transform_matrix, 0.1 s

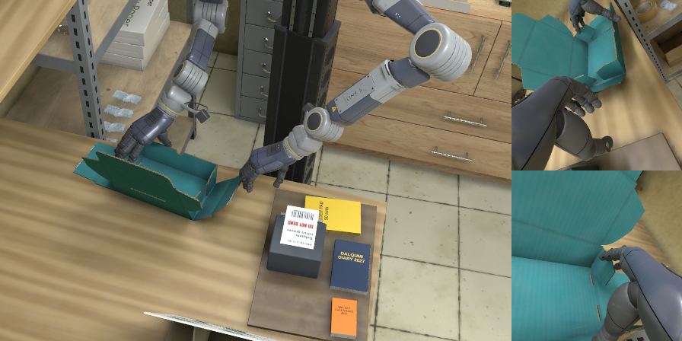R 458 -173 910, 16 -4 -99, 89 -42 16, 96, tips -5 -27 112, 23 116 120, 8 128 119, -13 117 118, -31 111 98. L 408 126 948, 7 1 -100, -39 92 -2, 46, tips 15 -16 124, 21 -78 125, 4 -78 125, -13 -79 122, -28 -80 109. Base. Camera 1413 524 2174, -62 -26 -74, -45 89 6
right matrix: 0.422 0.892 0.165 0.458 0.906 -0.422 -0.036 -0.173 0.037 0.165 -0.986 0.910; gripper: 0.096; thumb: -0.005 -0.027 0.112; index: 0.023 0.116 0.120; middle: 0.008 0.128 0.119; ring: -0.013 0.117 0.118; little: -0.031 0.111 0.098
left matrix: -0.917 -0.393 0.071 0.408 -0.393 0.919 0.006 0.126 -0.068 -0.023 -0.997 0.948; gripper: 0.046; thumb: 0.015 -0.016 0.124; index: 0.021 -0.078 0.125; middle: 0.004 -0.078 0.125; ring: -0.013 -0.079 0.122; little: -0.028 -0.080 0.109
base: 0.000 0.000 0.000

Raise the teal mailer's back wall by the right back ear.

right matrix: 0.422 0.897 0.134 0.457 0.906 -0.423 -0.019 -0.173 0.039 0.129 -0.991 0.904; thumb: -0.005 -0.026 0.112; index: 0.022 0.116 0.120; middle: 0.008 0.118 0.125; ring: -0.012 0.120 0.117; little: -0.031 0.112 0.097
left matrix: -0.917 -0.393 0.071 0.408 -0.393 0.919 0.006 0.127 -0.067 -0.022 -0.997 0.951; gripper: 0.055; thumb: 0.015 -0.009 0.124; index: 0.021 -0.085 0.125; middle: 0.004 -0.085 0.125; ring: -0.013 -0.086 0.122; little: -0.028 -0.087 0.109
